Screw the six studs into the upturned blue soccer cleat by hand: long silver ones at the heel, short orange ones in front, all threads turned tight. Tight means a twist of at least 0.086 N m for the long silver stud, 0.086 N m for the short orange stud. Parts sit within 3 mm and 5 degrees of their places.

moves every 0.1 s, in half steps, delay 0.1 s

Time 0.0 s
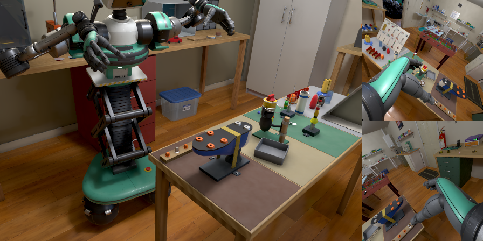C528 R449565478581553474473495404096t515488623i521606624m504606625r487607622l472604602e344584515 L545548567496554416400496502096t515512623i521394624m504394625r487393622l472396602e525555686

hold
R499492502e499492502 L499492502e495490503
R497476503e496474505 L497476503e491468508
R497456503498500499500e496456507 L498458506498500499500e492450509
R499446504e497446510 L499448504e496442507
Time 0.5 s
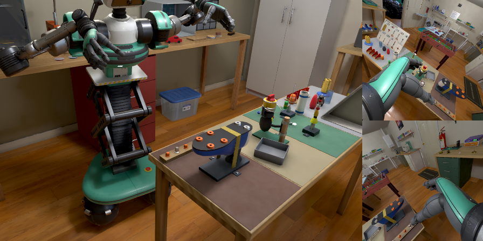C528 R449560478581553474473494404096t515488623i521606624m504606625r487607622l472604602e343580516 L544543567496553415400497502096t515512623i521394624m504394625r487393622l472396602e524550687

R500448503e498446509 L499448502e502442504
R501458498e498450509 L501456498e504444501
R501470496502500501500e495454512 L502470494502500501500e499446504
R502490494e495470509 Le497462503
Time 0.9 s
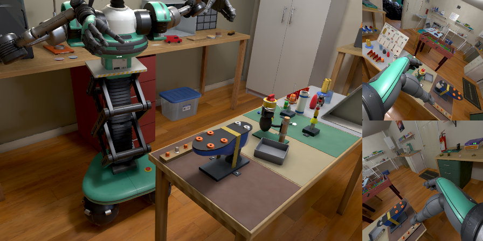C528 R449551478581553474473494404096t515488623i521606624m504606625r487607622l472604602e343569518 L544533567496553415400497502096t515512623i521394624m504394625r487393622l472396602e524538688

hold
L500502500
hold
hold
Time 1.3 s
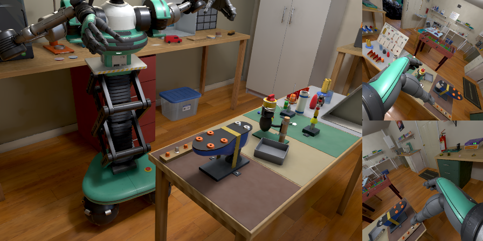C528 R449551477581553474473494404096t515488623i521606624m504606625r487607622l472604602e342568519 L545534567496554416400496502096t515512623i521394624m504394625r487393622l472396602e524536688

E501500
E514508
E541524
E571541
